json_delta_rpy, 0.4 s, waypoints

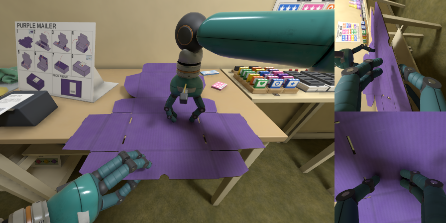R 500 -52 779, 1 0 -100, 16 99 0, 41, tips 0 -30 145, 12 28 146, -12 27 146. L 326 61 773, 66 -64 -40, -27 29 -92, 30, tips 0 24 145, 12 -23 147, -12 -23 147. Base. Head 0 38. Camera 193 0 1043, 79 0 -62, 0 -100 0

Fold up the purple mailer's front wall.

{"right": {"position": {"x": -0.7, "y": -0.2, "z": -14.1}, "rotation": {"roll": 0.1, "pitch": 0.2, "yaw": 0.1}, "grip": 0.31, "thumb": {"thumb_x": 0.0, "thumb_y": 1.5, "thumb_z": 0.1}, "index": {"index_x": 0.0, "index_y": 0.7, "index_z": 0.9}, "middle": {"middle_x": 0.0, "middle_y": 1.4, "middle_z": 0.5}}, "left": {"position": {"x": 11.2, "y": 2.9, "z": 19.2}, "rotation": {"roll": 5.0, "pitch": 12.2, "yaw": -5.4}, "thumb": {"thumb_x": 0.0, "thumb_y": 0.0, "thumb_z": -0.1}, "index": {"index_x": 0.0, "index_y": -0.6, "index_z": 0.0}}}
